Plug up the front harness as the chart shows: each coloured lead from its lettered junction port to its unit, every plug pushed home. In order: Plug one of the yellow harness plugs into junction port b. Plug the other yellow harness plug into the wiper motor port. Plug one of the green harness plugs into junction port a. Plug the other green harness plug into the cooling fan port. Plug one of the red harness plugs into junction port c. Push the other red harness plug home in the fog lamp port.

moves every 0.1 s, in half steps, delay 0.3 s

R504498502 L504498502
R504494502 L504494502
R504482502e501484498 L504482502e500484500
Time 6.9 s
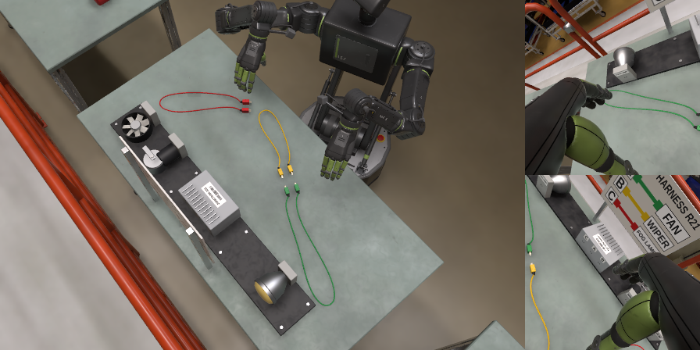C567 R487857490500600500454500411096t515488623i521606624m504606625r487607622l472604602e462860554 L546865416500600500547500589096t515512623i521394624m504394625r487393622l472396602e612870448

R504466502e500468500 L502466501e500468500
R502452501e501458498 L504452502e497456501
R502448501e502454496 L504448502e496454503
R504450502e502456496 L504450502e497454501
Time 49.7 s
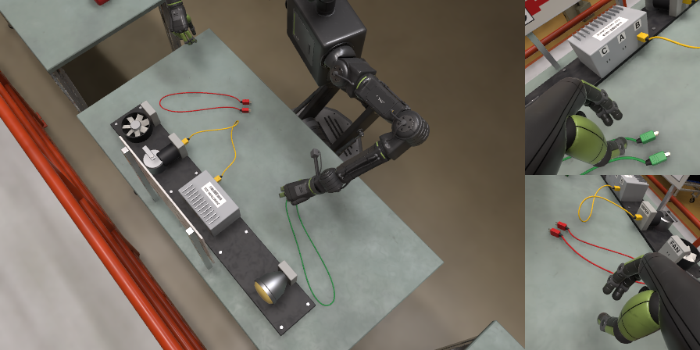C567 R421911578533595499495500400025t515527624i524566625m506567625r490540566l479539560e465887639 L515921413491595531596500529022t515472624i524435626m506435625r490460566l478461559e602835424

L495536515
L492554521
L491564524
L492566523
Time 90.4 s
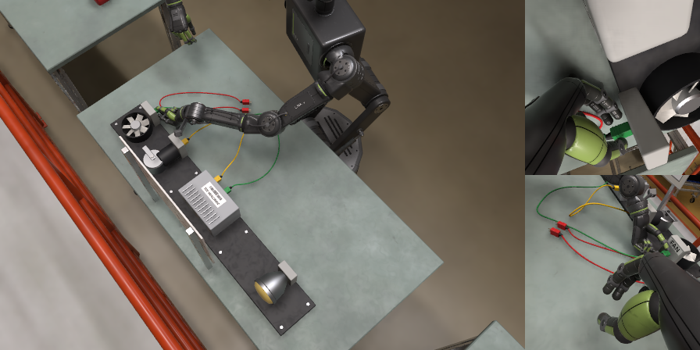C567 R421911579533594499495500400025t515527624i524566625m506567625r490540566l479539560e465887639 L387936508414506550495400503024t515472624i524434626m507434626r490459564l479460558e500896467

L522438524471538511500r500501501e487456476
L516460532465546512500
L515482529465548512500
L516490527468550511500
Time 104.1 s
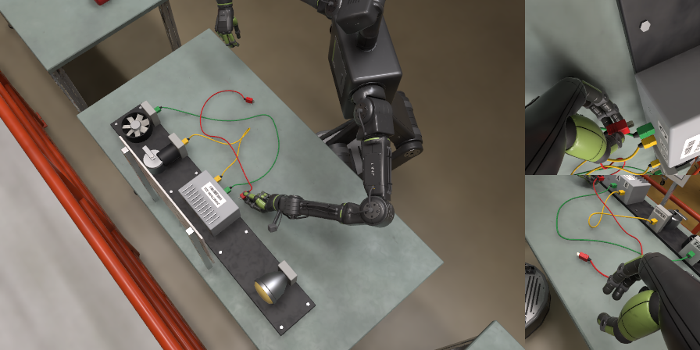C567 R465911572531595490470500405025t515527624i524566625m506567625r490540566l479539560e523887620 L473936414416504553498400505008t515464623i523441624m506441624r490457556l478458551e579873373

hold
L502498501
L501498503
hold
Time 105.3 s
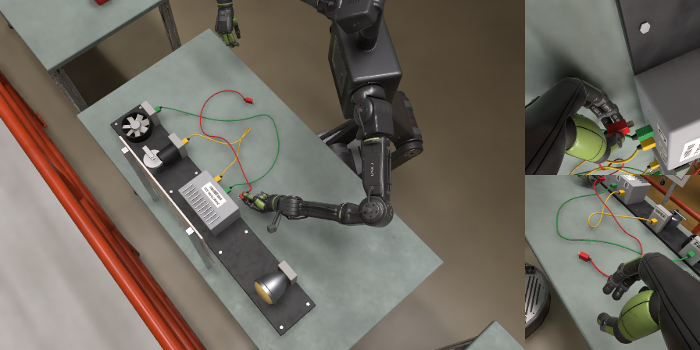C567 R465911572531595490470500405025t515527624i524566625m506567625r490540566l479539560e523887620 L472936414415504553497400504008t515464623i523441625m506441624r490457556l478458551e578874373

L494498493503498499500
L494498493503500499500
L494498493503500499500e491500500
L494500493
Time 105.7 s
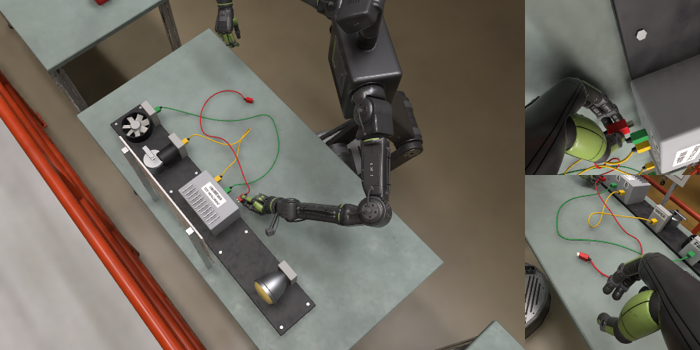C567 R465911572531595490470500405025t515527624i524566625m506567625r490540566l479539560e523887620 L471936412414504552495400500008t515464623i523440625m506441624r490457556l478458551e578875374

L493498492501500498500
L494498495501500498500
L494496493
L494496493
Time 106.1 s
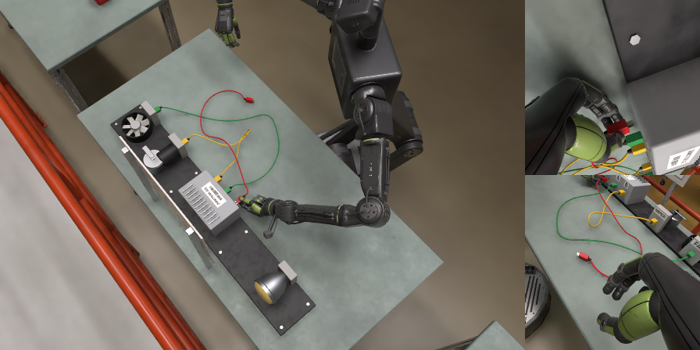C567 R465911572531595490470500405025t515527624i524566625m506567625r490540566l479539560e523888620 L469936410415504552494400499008t515464623i523440625m506441624r490457556l478458551e576875374

L494496495
L492496494
L491494491
L489494490
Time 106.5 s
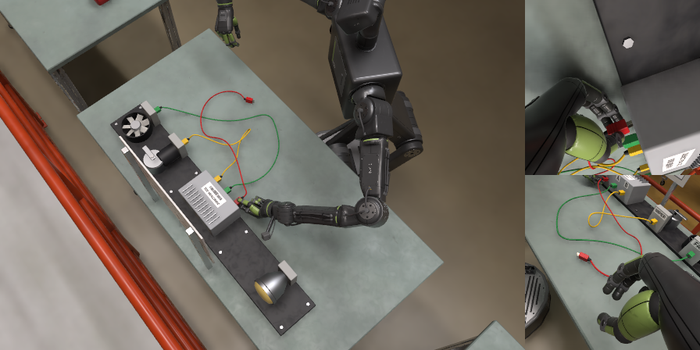C567 R466911572531595490470500405025t515527624i524566625m506567625r490540566l479539560e523888620 L468936409415505552493400498008t515464623i523440625m506441624r490457556l478458551e575876374

L485494489
L485494489
L484492486
L481492484
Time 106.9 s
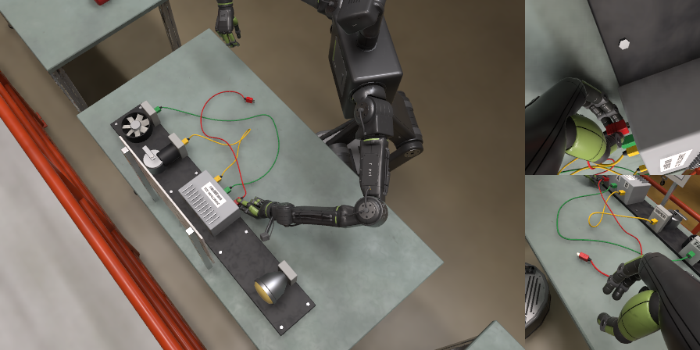C567 R466911572531595490470500405025t515527624i524566625m506567625r490540566l479539560e523888620 L467936408415505552493400498008t514464623i522441625m506440624r490457556l478458551e575877374

L481494484
L483492485
L483492485
L479492483
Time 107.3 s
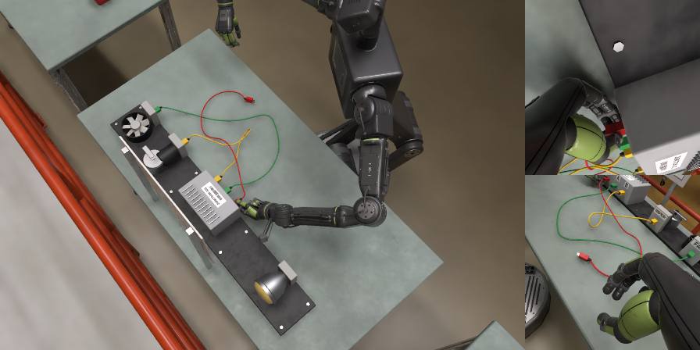C567 R466911572531595490470500405025t515527624i524566625m506567625r490540566l479539560e523888620 L466936407415506553492400498008t512463623i522441625m506440624r490457556l478458551e574878374

L498500499500500500500
hold
hold
L497500496
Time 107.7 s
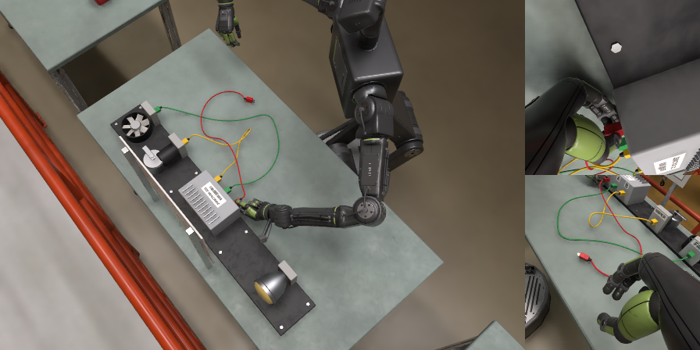C567 R466911573531595490470500405025t515527624i524566625m506567625r490540566l479539560e523888620 L466936407415506553492400498008t511463623i522441625m506440624r490457556l478458551e573878375

hold
hold
L498500499
L502500501
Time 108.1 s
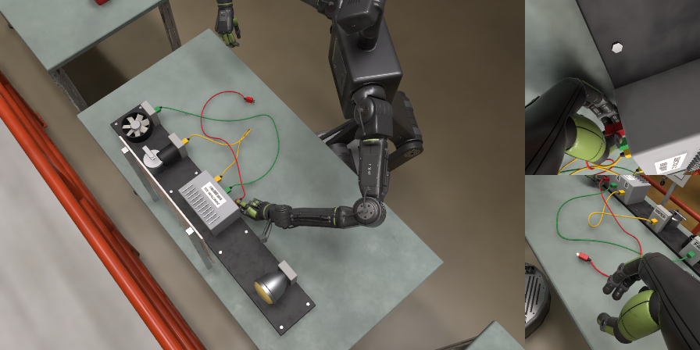C567 R466911572531595490470500405025t515527624i524566625m506567625r490540566l479539560e523888620 L466937407416506553492400498008t511464623i522441625m506440624r490457556l478458551e574878374

L503500504
L505500504
hold
Lt505476489
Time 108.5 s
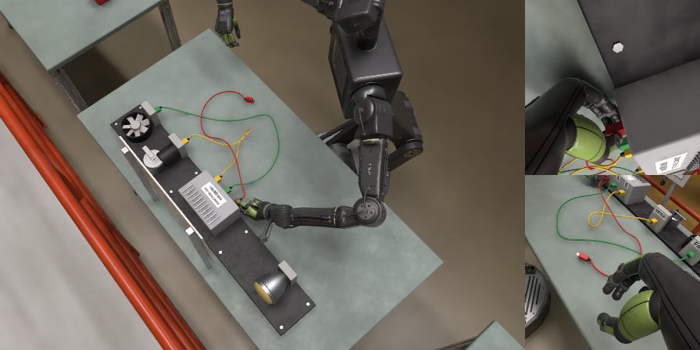C567 R465911572531595490470500405025t515527624i524566625m506567625r490540566l479539560e523888620 L466937407415506553492400498008t512464623i522441625m506440624r490457556l478458551e574878374

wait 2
Rt500498500i500502500m500502500 Lt502487496i499506498m500506498
Lt500500501i500501500m500501500
Lt500502500i500498500m500498500
Lt500503500i500497500m500497500
hold
Lm500499500
Lt500502500i500498500m500498500
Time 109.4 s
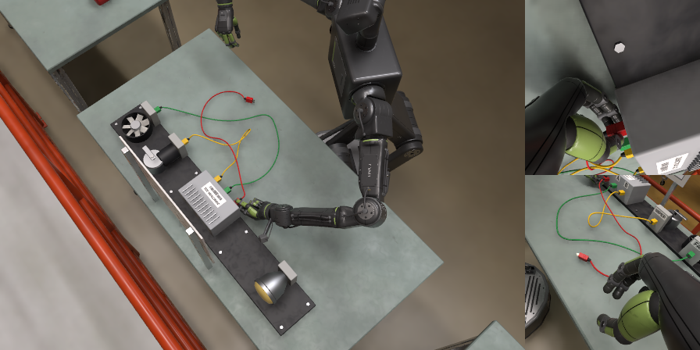C567 R465911572531595490470500405028t515525624i524568625m506568625r490540566l479539560e523888620 L466937407415506553492400498011t512466624i523440625m506439625r490457556l478458551e574877374

Li500498500
Lt500502500
Lt501503500i500498500m500499500r500500503l500502504
R503504488 L511496490t502503500i501498500m500499500r500502506l500501503
R502512468 L531492472t502503501r500501504l501503504
R503522442500502500500 L545466470m500499501r500502505l501501504
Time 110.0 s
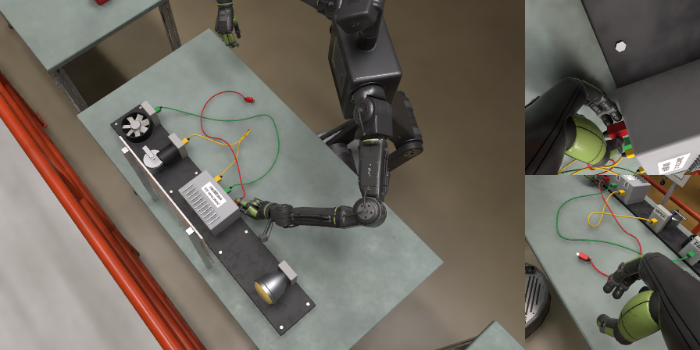C567 R465911572531595490470500405028t515525624i524568625m506569625r490540566l479539560e523888620 L466937408415506553492400498019t512469623i523436625m506435625r490457556l478458551e574877374

R506532421 L543424483t501501501r500501505l501501504
R509536411497502501500 L537412497i500499500m500499500r500502503
R508534409495504502500 L528432507r500500502l500500502
R509532405495504502500 L522460510r500500501
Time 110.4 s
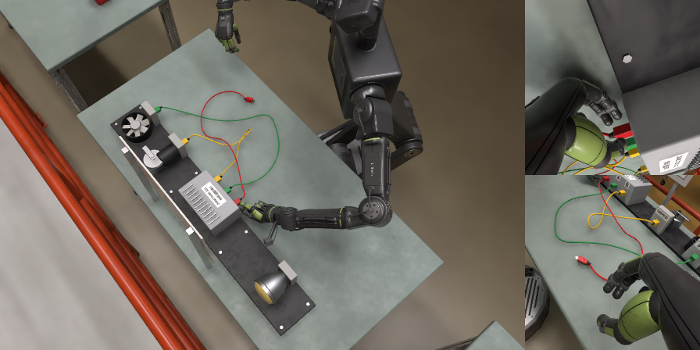C567 R465914565531595490469500405028t515525624i524568625m506569625r490540566l479539560e522890618 L472934403415506553492400498024t514473624i524434625m506434625r490459562l479461556e579873373

R512530404494502504500 L515480509
R513532416494502504500 L514490507
R511534434494502504500 L513492506
R510534456495502502500 L513492506
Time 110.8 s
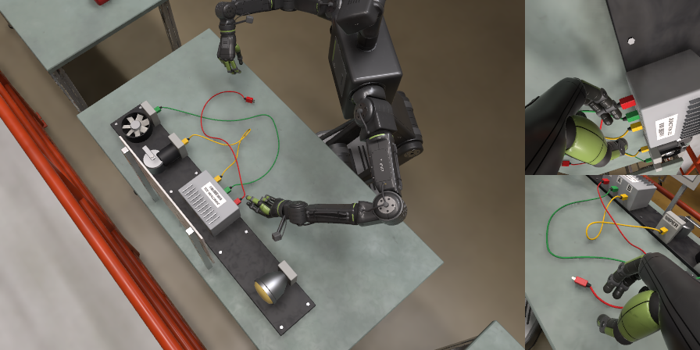C567 R467922545530594487467498406028t515525624i524568625m506569625r490540566l479539560e520898610 L478919404415506553492400498025t515473625i524433625m506433625r490460566l478461559e587861372

R506534478 L511492505
R503524495497500501500 L513490506
L518488509
R501500503 L526484510
